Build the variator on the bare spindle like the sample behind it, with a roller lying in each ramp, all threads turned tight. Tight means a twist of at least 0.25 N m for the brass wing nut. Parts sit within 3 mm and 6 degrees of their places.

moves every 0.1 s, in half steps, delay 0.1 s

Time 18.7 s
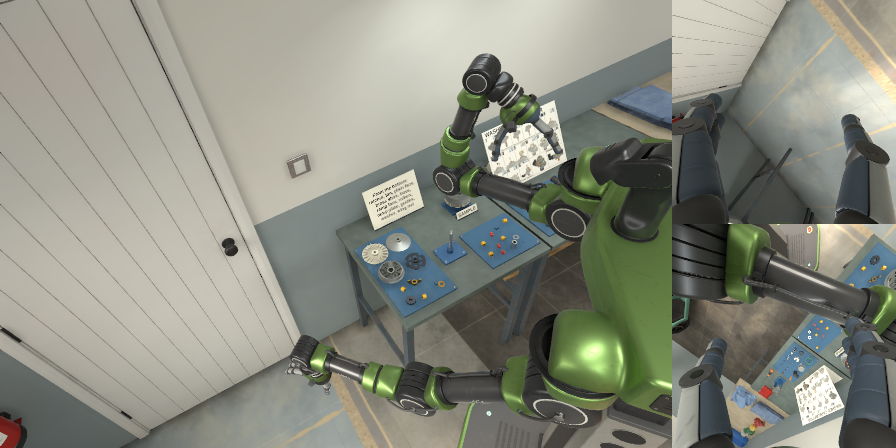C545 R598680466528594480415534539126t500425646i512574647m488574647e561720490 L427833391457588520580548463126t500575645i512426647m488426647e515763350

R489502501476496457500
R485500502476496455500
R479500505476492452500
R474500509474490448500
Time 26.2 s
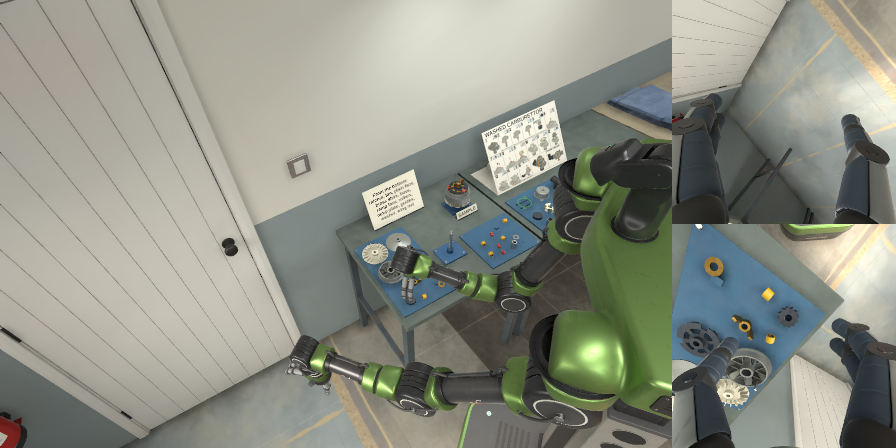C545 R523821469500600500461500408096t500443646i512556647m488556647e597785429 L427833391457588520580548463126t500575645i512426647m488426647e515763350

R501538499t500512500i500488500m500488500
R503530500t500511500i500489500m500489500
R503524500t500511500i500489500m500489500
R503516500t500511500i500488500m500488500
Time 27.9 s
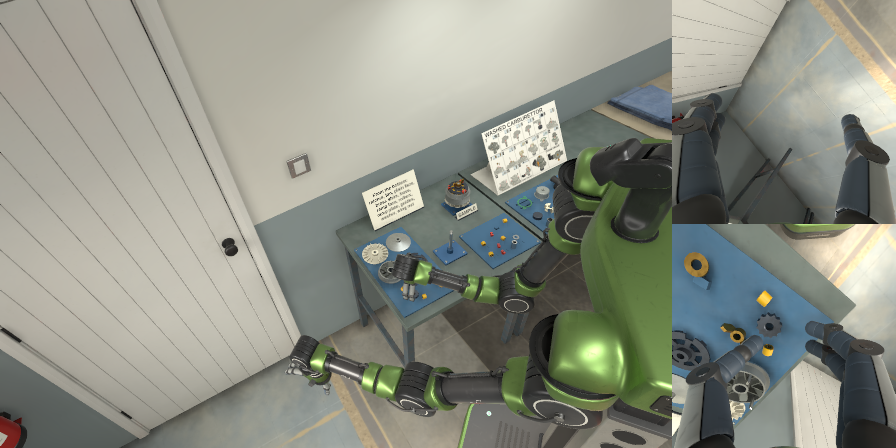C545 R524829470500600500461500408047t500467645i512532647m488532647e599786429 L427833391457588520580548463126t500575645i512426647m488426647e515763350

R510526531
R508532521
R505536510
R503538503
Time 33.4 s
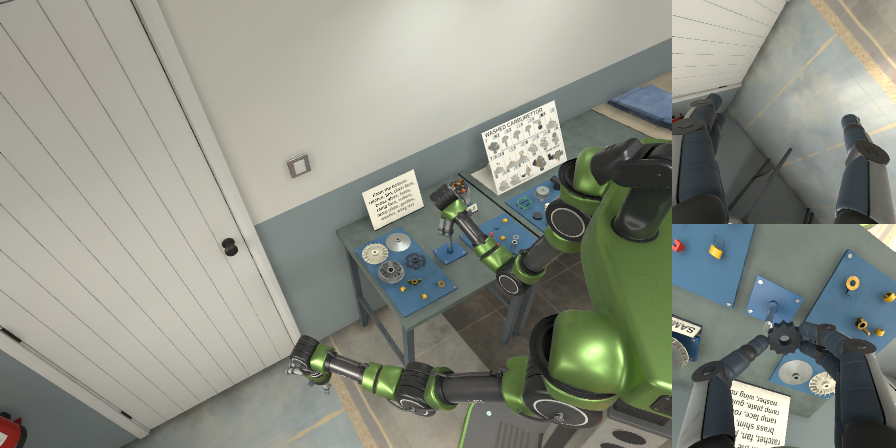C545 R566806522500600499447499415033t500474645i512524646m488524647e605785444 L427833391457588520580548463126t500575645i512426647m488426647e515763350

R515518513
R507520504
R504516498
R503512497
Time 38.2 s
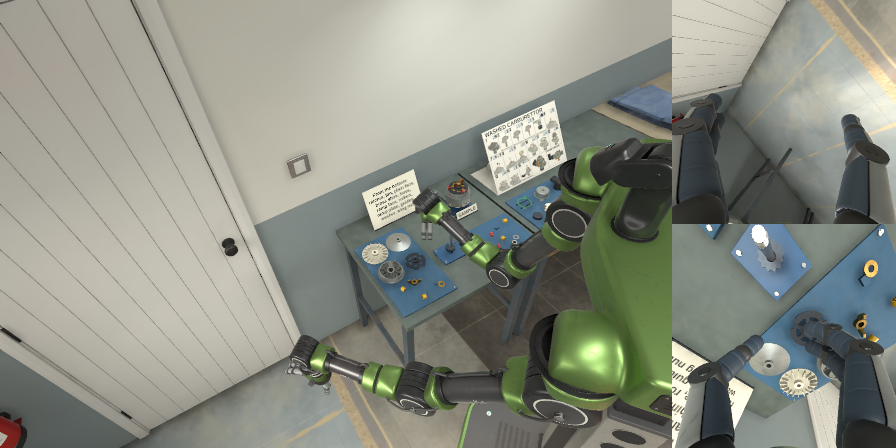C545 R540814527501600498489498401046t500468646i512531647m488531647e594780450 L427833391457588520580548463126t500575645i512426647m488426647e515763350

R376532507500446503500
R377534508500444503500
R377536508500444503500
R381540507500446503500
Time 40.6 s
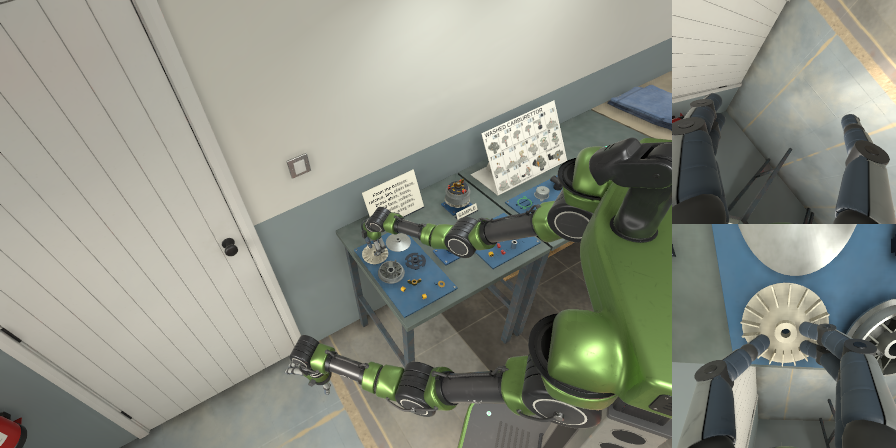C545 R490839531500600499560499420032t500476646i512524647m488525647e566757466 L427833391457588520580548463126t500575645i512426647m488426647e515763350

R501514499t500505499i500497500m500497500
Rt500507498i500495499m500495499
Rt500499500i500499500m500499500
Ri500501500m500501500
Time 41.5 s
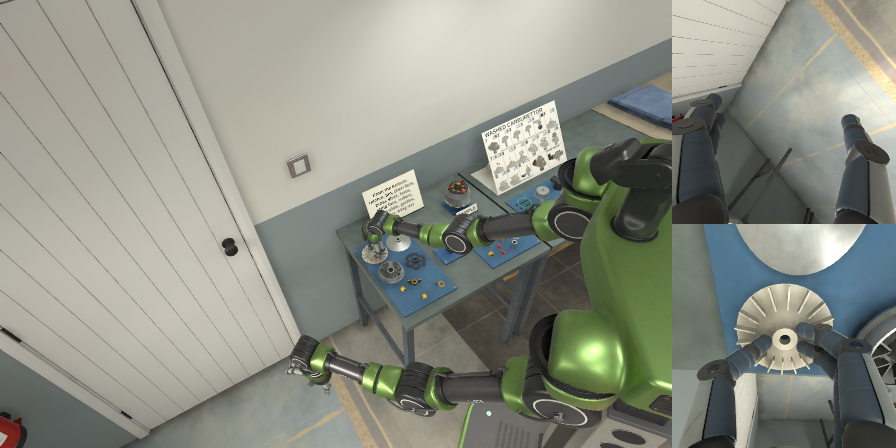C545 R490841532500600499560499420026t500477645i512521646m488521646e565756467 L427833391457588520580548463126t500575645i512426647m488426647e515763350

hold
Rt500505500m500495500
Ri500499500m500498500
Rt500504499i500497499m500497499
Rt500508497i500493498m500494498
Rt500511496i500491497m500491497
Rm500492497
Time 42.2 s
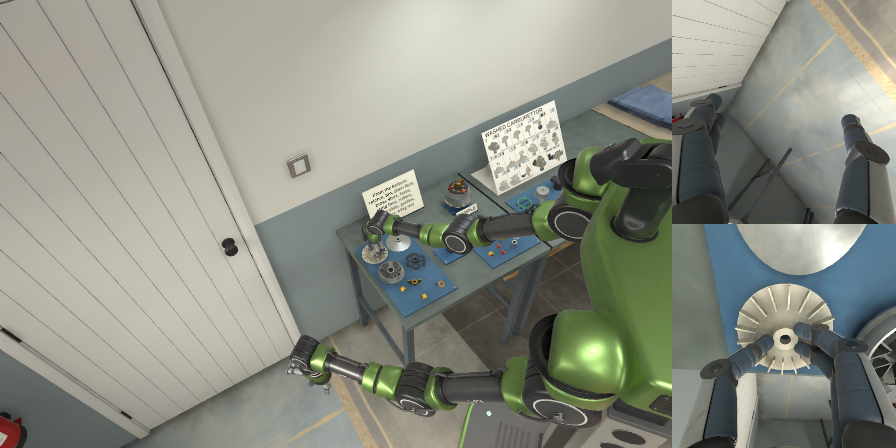C545 R490841532500600499560499420020t500481645i512518647m488518647e565756467 L427833391457588520580548463126t500575645i512426647m488426647e515763350

R505490497i500491497m500491497
R505474497
R518454498500504500500i500491497
R544440496500512500500
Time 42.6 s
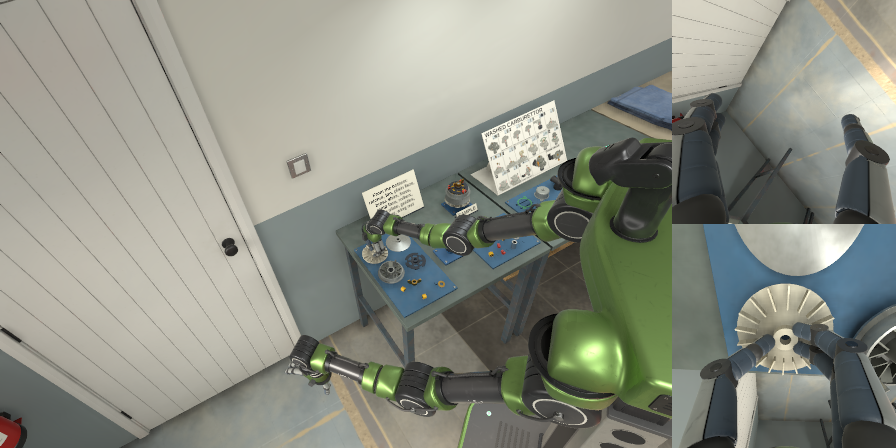C545 R491839531500600499560499420019t500482645i512518647m488517646e567759465 L427833391457588520580548463126t500575645i512426647m488426647e515763350

R575432492500524500500
R600430490500532500500
R615430488500538500500
R623432489500540500500
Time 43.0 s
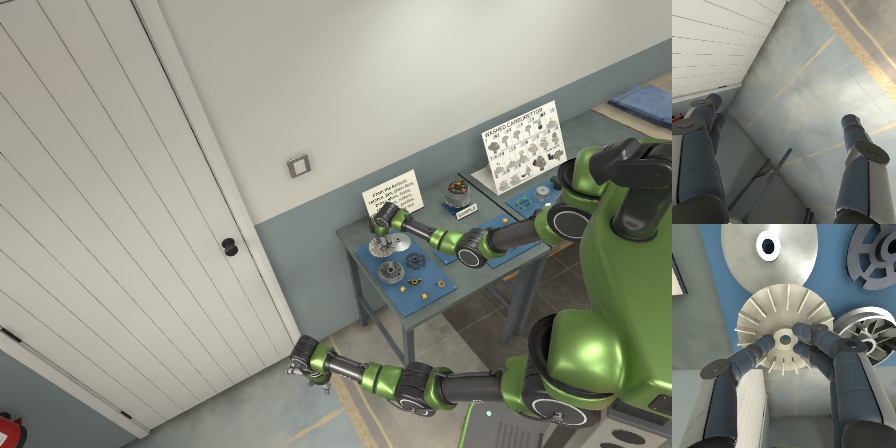C545 R504827530500600499548499412019t500481645i512517646m488517646e580772458 L427833391457588520580548463126t500575645i512426647m488426647e515763350

R624436490499542499500
R624438490499542499500
R624440490499542499500
R624442490499540499500
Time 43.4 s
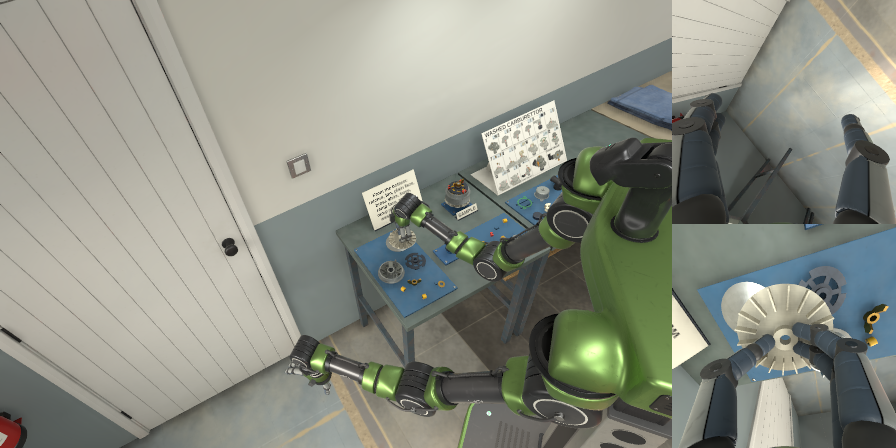C545 R526816529499600499524499403019t500481645i512517646m488517646e592779452 L427833391457588520580548463126t500575645i512426647m488426647e515763350

R614448489499538499500
R600456490500534497500
R576466493501526499500
R553476494500518497500
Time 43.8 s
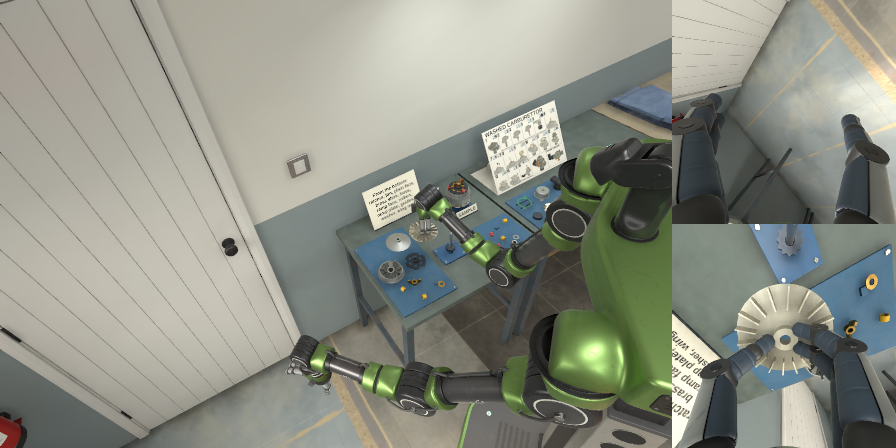C545 R545807527499600499501499400019t500481645i512517646m488517646e599782448 L427833391457588520580548463126t500575645i512426647m488426647e515763350

R532486497499510499500
hold
R507496498500502500500
R503498500
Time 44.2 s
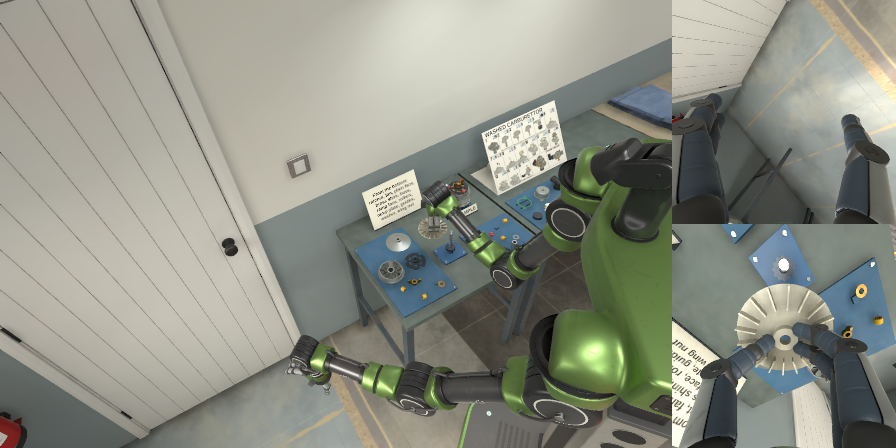C545 R551805527499600499495499400019t500481645i512517646m488517646e601783447 L427833391457588520580548463126t500575645i512426647m488426647e515763350

hold
R501498499
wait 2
R517500496
R534500495
R556502491501500499500
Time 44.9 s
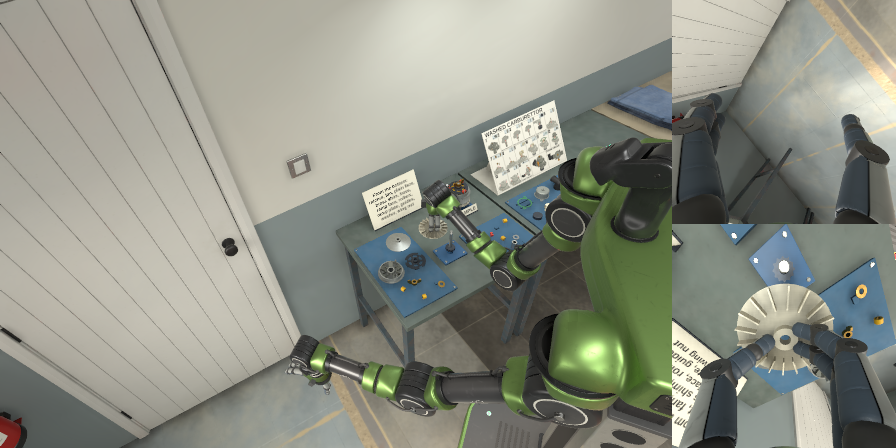C545 R552805527499600499495499400019t500481645i512517646m488517646e602783447 L427833391457588520580548463126t500575645i512426647m488426647e515763350

R570500490
R573502490
R565504491
R544510493
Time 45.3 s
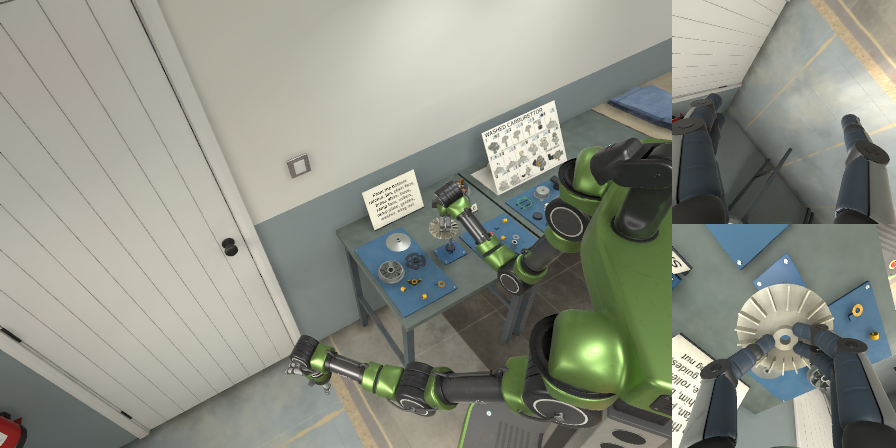C545 R564806525499600500495500400019t500481645i512517646m488517646e608786442 L427833391457588520580548463126t500575645i512426647m488426647e515763350

R524518494500500497500
R510520498
R504518498
R503514497
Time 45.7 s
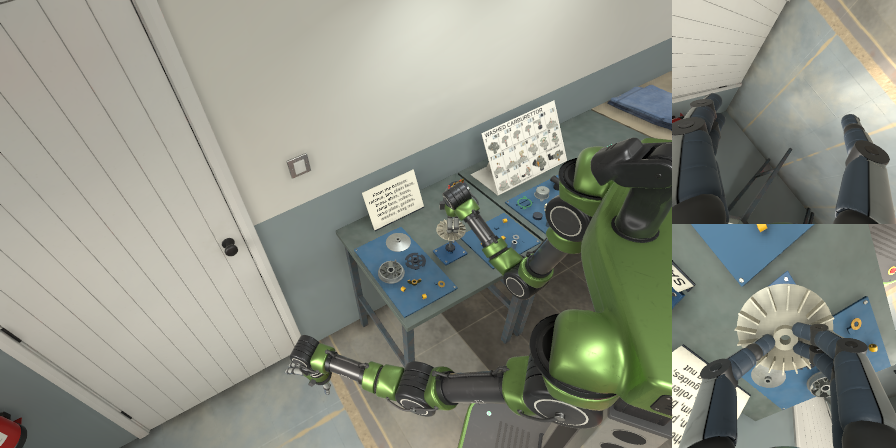C545 R568809525501600499495499400019t500481645i512517646m488517646e610786440 L427833391457588520580548463126t500575645i512426647m488426647e515763350

R501510499
hold
hold
hold
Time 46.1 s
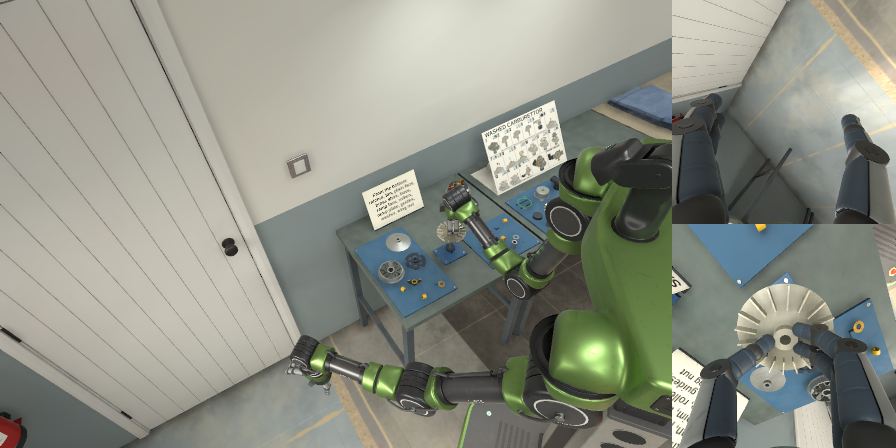C545 R568811525501600499495499400018t500482645i512517646m488517646e610786439 L427833391457588520580548463126t500575645i512426647m488426647e515763350

R501510499
R501524499
R501544499
R501556499
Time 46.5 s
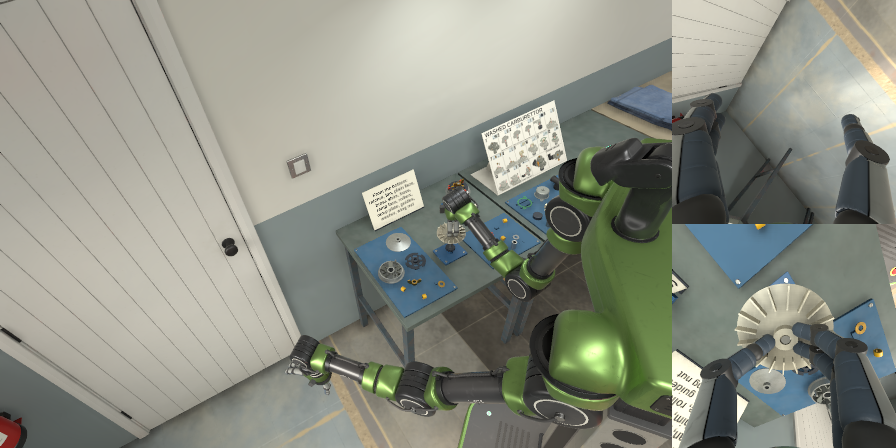C545 R568815525501600499495499400018t500482645i512518646m488517646e611787438 L427833391457588520580548463126t500575645i512426647m488426647e515763350

R501564499
R501566499
R501562499501500501500
R501556499
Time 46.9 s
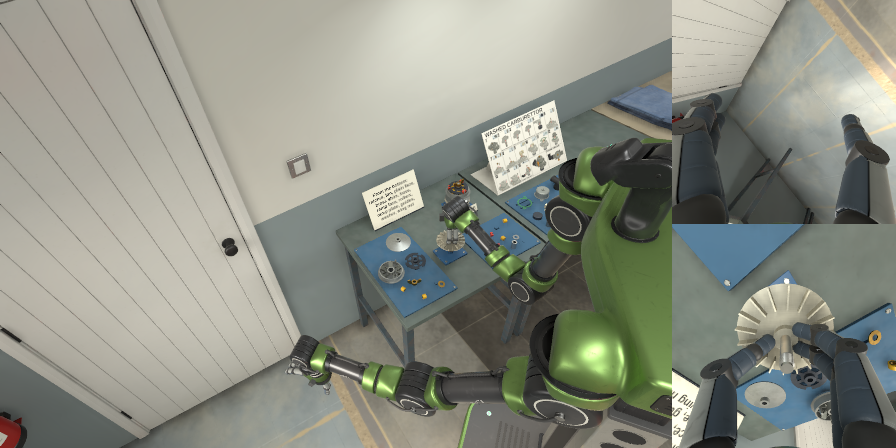C545 R568826525501600499495499400018t500482645i512518646m488517646e612787436 L427833391457588520580548463126t500575645i512426647m488426647e515763350

R501544499
R501530499
hold
R501504499
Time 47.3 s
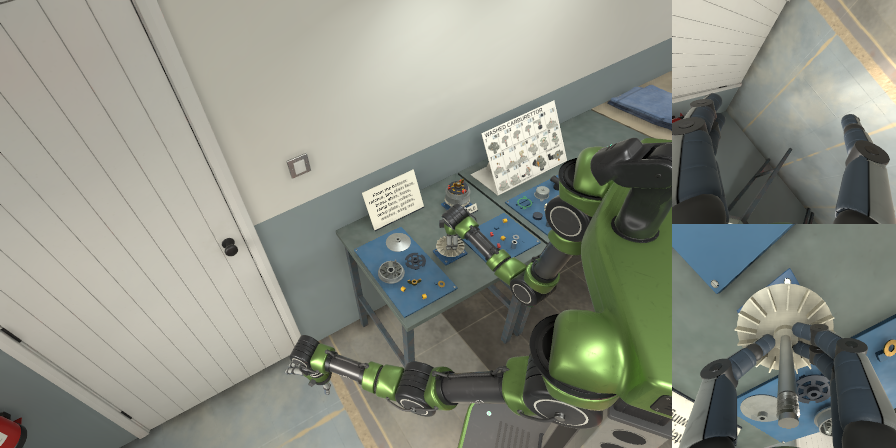C545 R568833525500600500495500400018t500482645i512517646m488517646e613787434 L427833391457588520580548463126t500575645i512426647m488426647e515763350

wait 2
Rt500505499i500495499m500496499
Rt500501500i500500501m500499500
Rt500498500i500502500m500502500
Rt500497500i500503500m500503500
Rm500503500
Rt500498500
Rt500498500i500502500m500502500
Ri500502500
R501492499t500498500i500502500
R501478499i500502500
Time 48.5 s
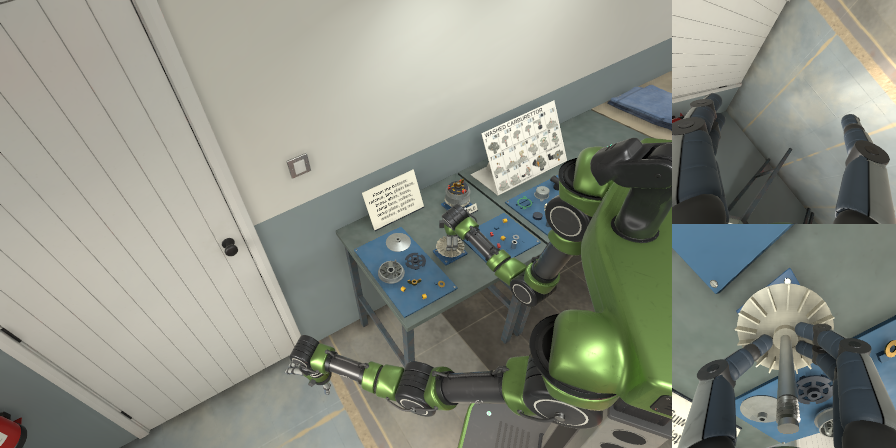C545 R568833525500600500495500400025t500478645i512521646m488520646e613787434 L427833391457588520580548463126t500575645i512426647m488426647e515763350

R500458500m500501500
R500438500
R501428499
R501424499
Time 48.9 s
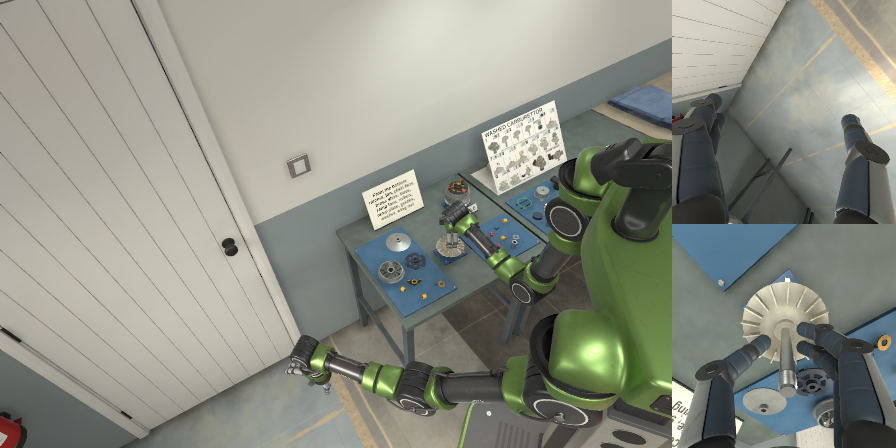C545 R568825525500600500495500400028t500477645i512522647m488521646e612787436 L427833391457588520580548463126t500575645i512426647m488426647e515763350

R501424499
R497426500
R482440505497504500500
R461458514497508500500
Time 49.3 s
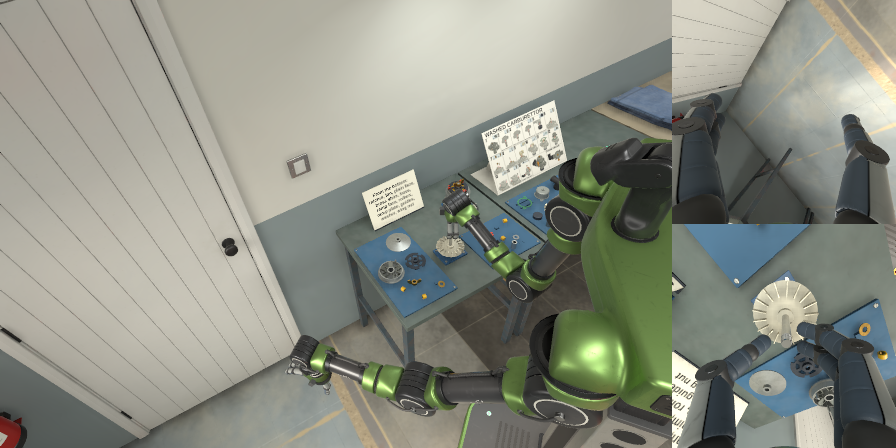C545 R568812525500600500495500400028t500477645i512522647m488522646e610786440 L427833391457588520580548463126t500575645i512426647m488426647e515763350

R435482525497512500500
R411502533500518500500
R396520539500520500500
R389532540500522500500
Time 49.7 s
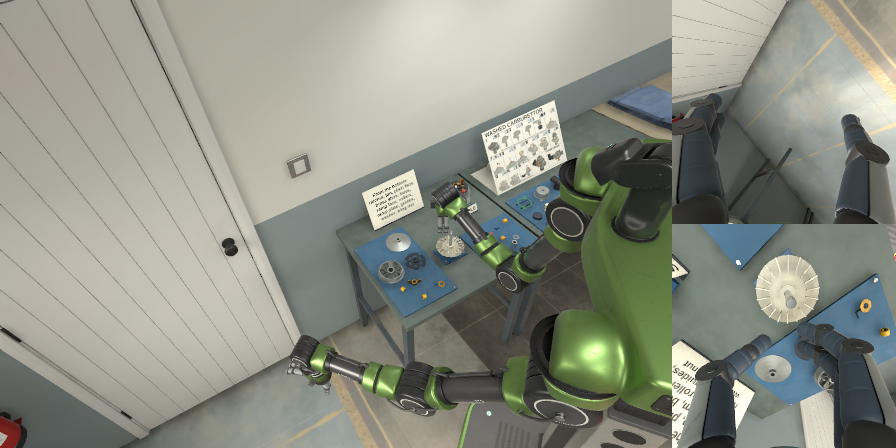C545 R555810530500600499486499401028t500477645i512522647m488522646e600782449 L427833391457588520580548463126t500575645i512426647m488426647e515763350

R389540540499522501500
R392544540499522501500
R396548539499520501500
R401552535500518503500
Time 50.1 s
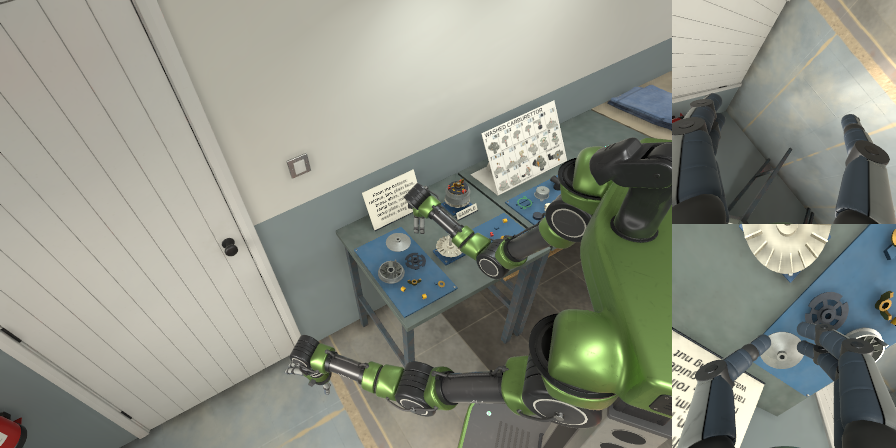C545 R535817538500600497473497404028t500477645i512522647m488522646e586773460 L427833391457588520580548463126t500575645i512426647m488426647e515763350

R414552530500516503500
R429550525501514501500
R450542517500510500500
R471532509500506500500
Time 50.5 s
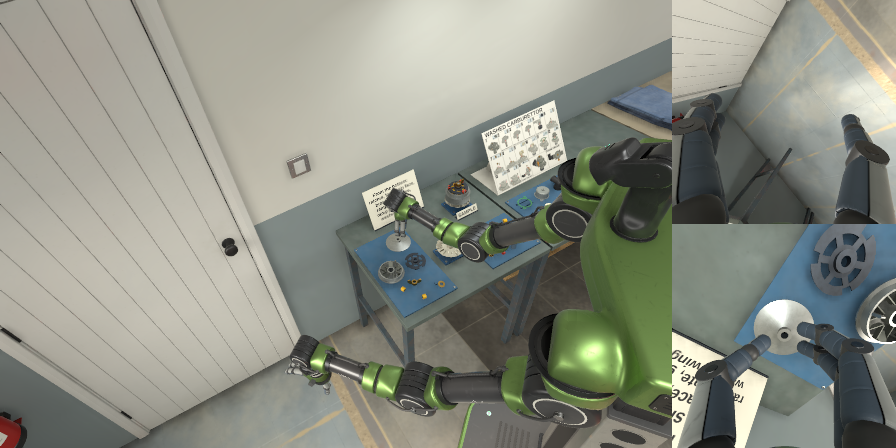C545 R520827544499600497463497407028t500477645i512522647m488522646e574762468 L427833391457588520580548463126t500575645i512426647m488426647e515763350

R487520502
R499508499501502501500
hold
hold
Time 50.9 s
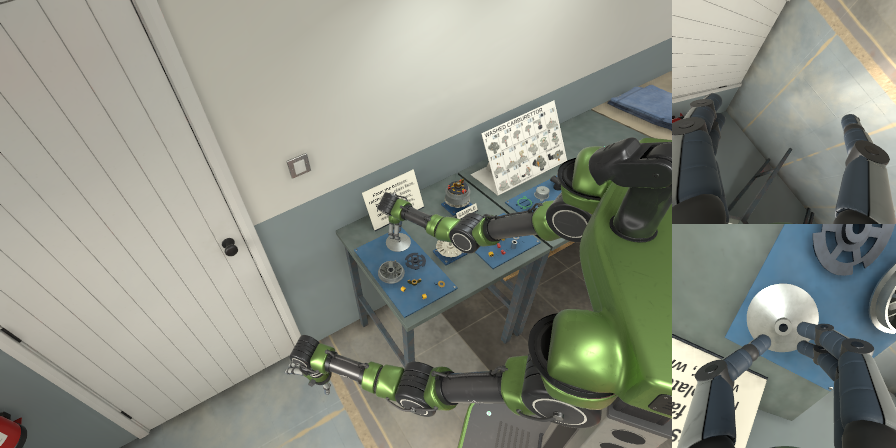C545 R517831544499600497462497408028t500477645i512523647m488522646e572759470 L427833391457588520580548463126t500575645i512426647m488426647e515763350

hold
hold
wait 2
R501508499
R504520498499500501500
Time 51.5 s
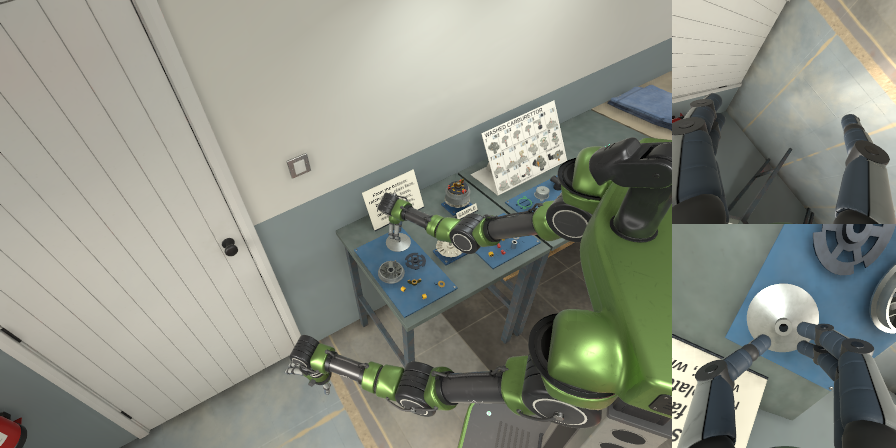C545 R517831544499600497461497408028t500477645i512522647m488522646e572759470 L427833391457588520580548463126t500575645i512426647m488426647e515763350

R504532498
R504536498
R501532499
R501522499
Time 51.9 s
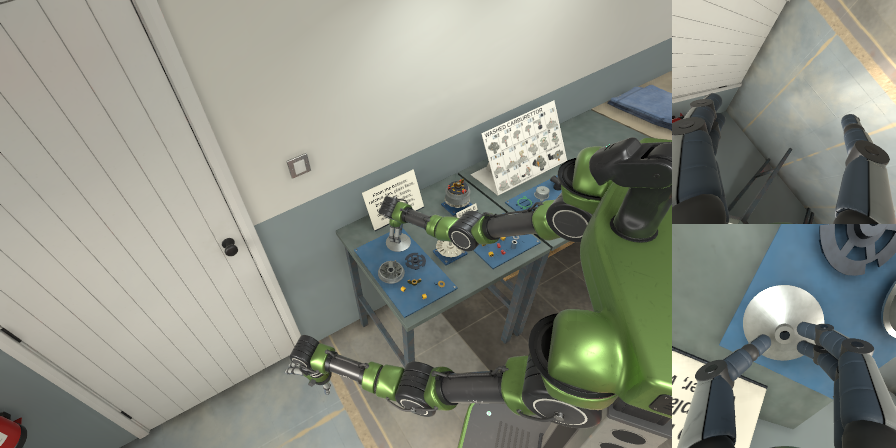C545 R517838545499600496461496408028t500477645i512523647m488522646e571757472 L427833391457588520580548463126t500575645i512426647m488426647e515763350

R503510497
hold
hold
hold
hold
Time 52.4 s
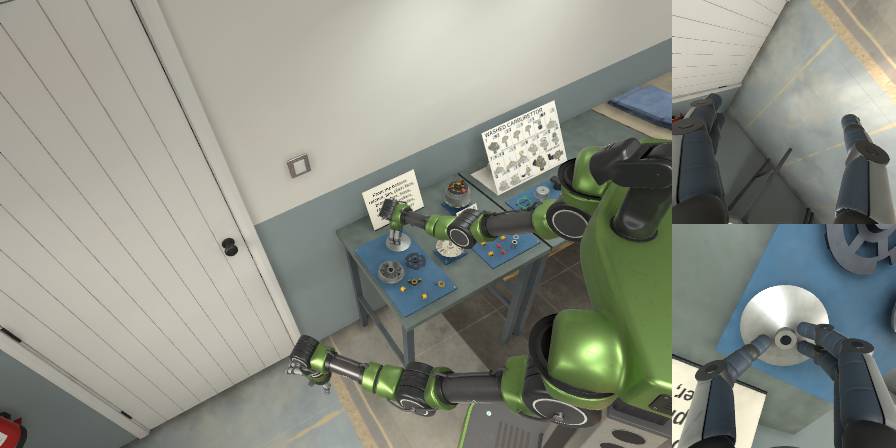C545 R517839545499600496461496408028t500477645i512522647m488522646e570756472 L427833391457588520580548463126t500575645i512426647m488426647e515763350

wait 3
R504498496
hold
R503500497t500500501
hold
hold
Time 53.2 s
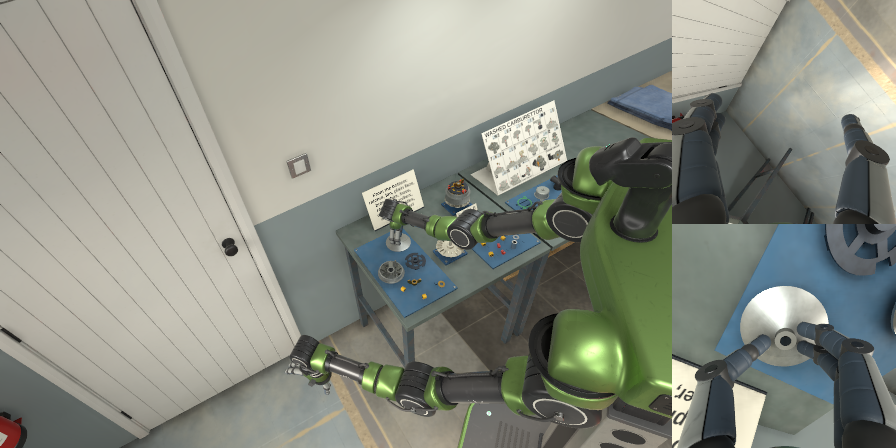C545 R517839545499600497461496408028t500477645i512523647m488522646e570756472 L427833391457588520580548463126t500575645i512426647m488426647e515763350

hold
hold
Rt500505500i500495500m500495500
hold
R504500496t500506500
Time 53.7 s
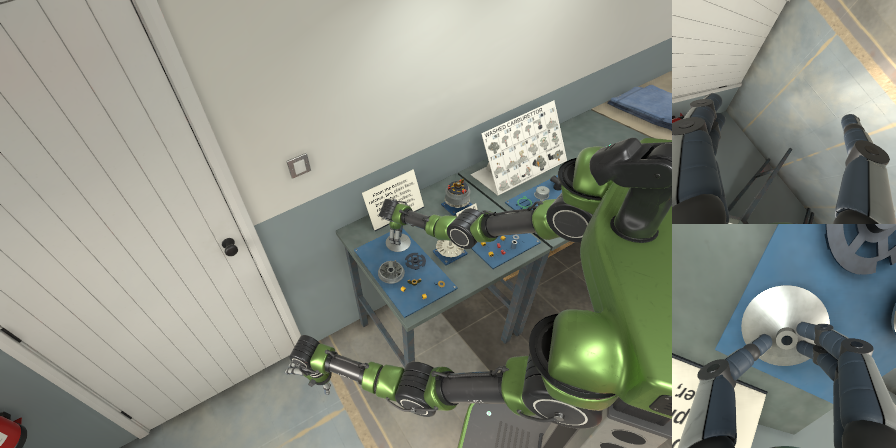C545 R517839545499600497461496408023t500479646i512520647m488520647e570756472 L427833391457588520580548463126t500575645i512426647m488426647e515763350

Rt500506500i500495500m500495500
Rt500506500i500499500m500495500
Rt500506500m500499500
Rt500507499
Rt500507499
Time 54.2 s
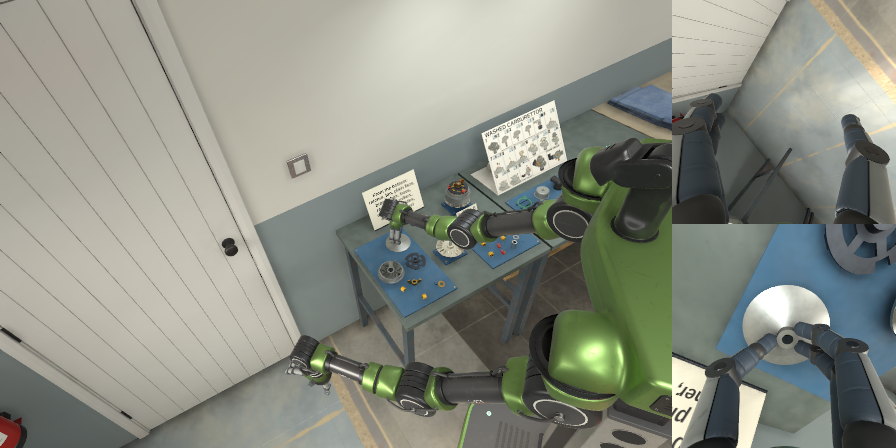C545 R517839545499600497461497408018t500485646i512520647m488520648e570756472 L427833391457588520580548463126t500575645i512426647m488426647e515763350

Rt500507499i500499499
Rt500505498i500494498m500494498
Rt500509495i500489496m500488496
Rt500514493i500484495m500484494
Rt500515493m500484494
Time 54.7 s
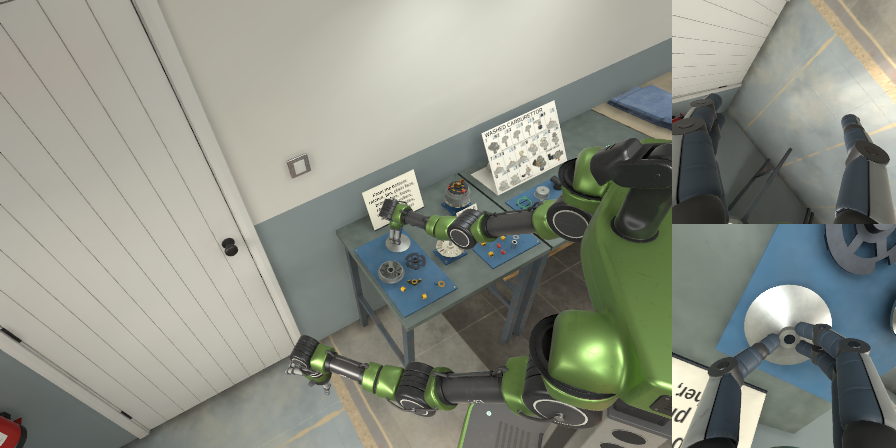C545 R517839545499600497461496408015t500487645i512519647m488519647e570756472 L427833391457588520580548463126t500575645i512426647m488426647e515763350

Rm500486496
hold
Rm500487496
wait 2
R503498497 L501496499
R503490497e496482502 L501486499e496482502
R503474497e496466502 L501472499e496468502
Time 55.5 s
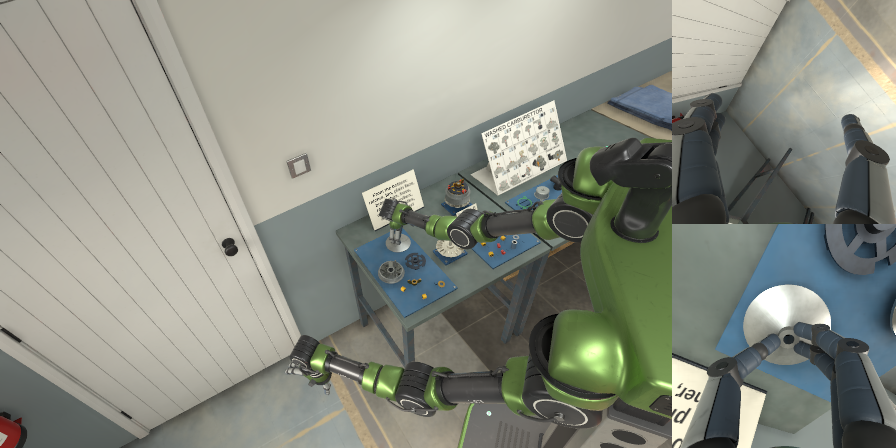C545 R517839545499600496461496408014t500488645i512519647m488518647e570756472 L427833391457588520580548463126t500575645i512426647m488426647e515763350

R503454497e496454502 L503454497e496454502
R504438496t500512495i500489496m500489496e500452500 L505442497e496448502
R504432496t500511496i500490497m500490497e500450500 L504436496e496446502
R503438497e497446500 L503442497e495444503
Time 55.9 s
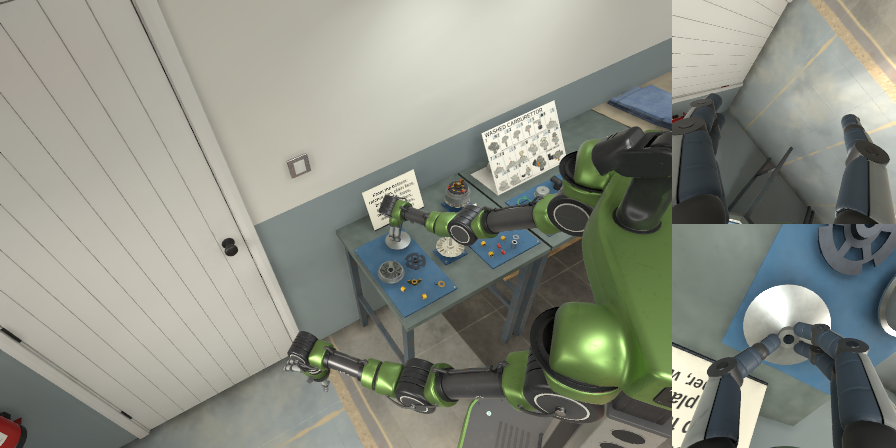C545 R517831545499600496461496408014t500487645i512519647m488518647e571749471 L427825391457588520580548463126t500575645i512426647m488426647e516755350

R501444499t500512495i500489496m500489496e495444503 L501448499e493444505
R501450499t500513494i500488496m500488496e493442505 L501454499e493444505
R501450499t500515493i500487495m500487495e493442505 L501454499e495444503
R503450497e495444503 L501452499e495444503
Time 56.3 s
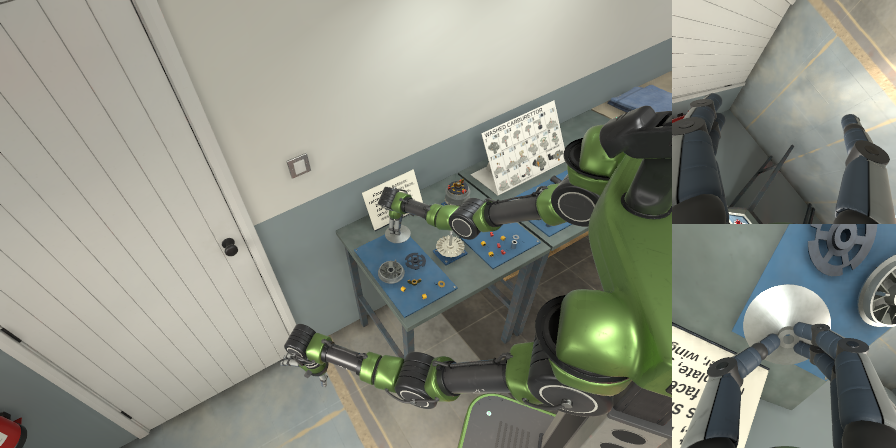C545 R517822545499600496461496408014t500487645i512519647m488518647e571740472 L427816391457588520580548463126t500575645i512426647m488426647e516746350

R503448497e495444503 L503450497e495444503
R503448497t500514494e495444503 L503450497e495444503
R503448497e495444503 L503450497e495446503
R503448497e495444503 L503452497e495446503
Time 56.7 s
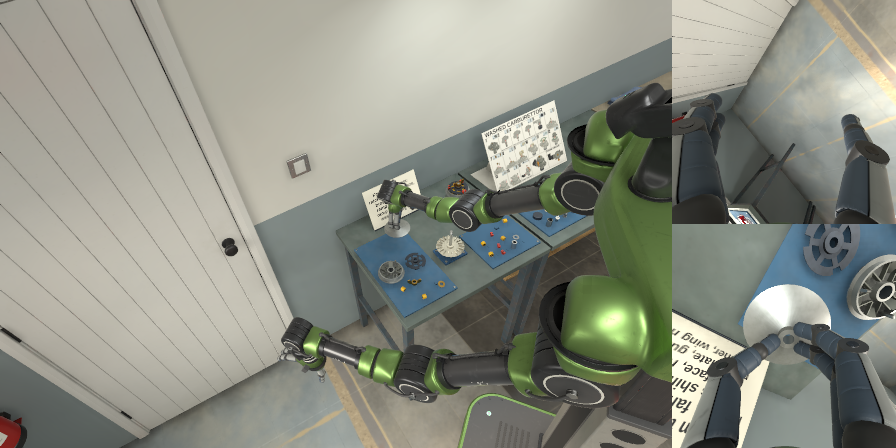C545 R517813545499600496461496408014t500487645i512519647m488517647e571732472 L427807391457588520580548463126t500575645i512426647m488426647e516738350

R501450496e495444503 L503452497e493444502
R501456496e492438506 L503460497e492442503
R503468497e491446508 L503472497e492450503
R503482497
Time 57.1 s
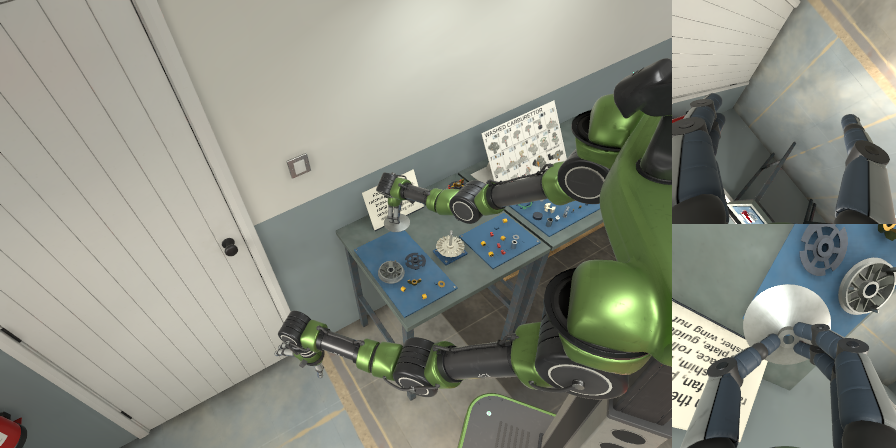C545 R517805545499600496462496408014t500487645i512519647m488517647e570722472 L427799391457588520580548463126t500575645i512426647m488426647e515729350

L503494497
hold
hold
hold
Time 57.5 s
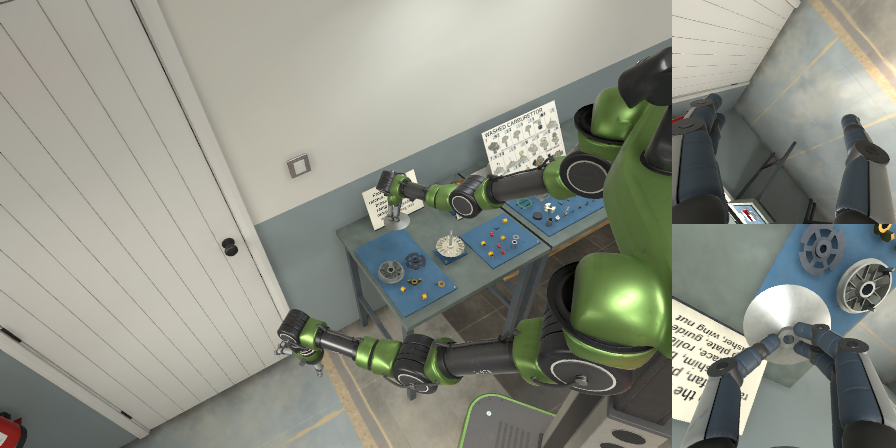C545 R517805545499600496461496408014t500487645i512519647m488517647e570721472 L427799391457588520580548463126t500575645i512426647m488426647e515728350

hold
R519494490
R539494484
R569492471
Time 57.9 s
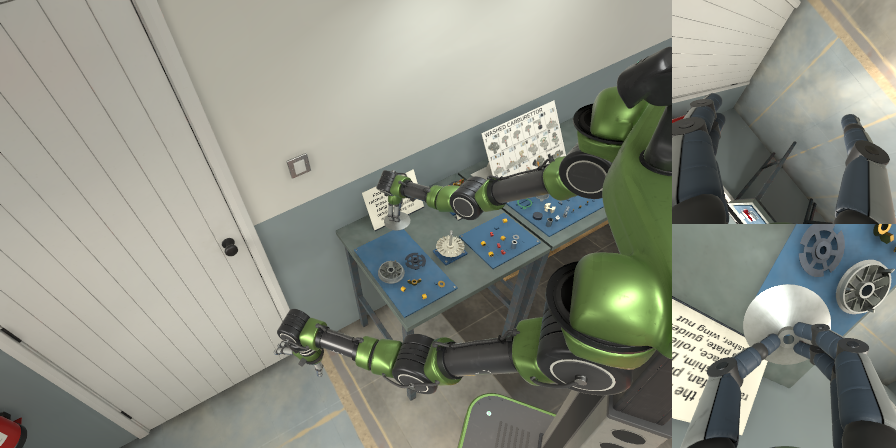C545 R520805544499600496461496408014t500487645i512519646m488517647e573725470 L427799391457588520580548463126t500575645i512426647m488426647e516728350

R594490461
R615490452
R621488452
R609488456
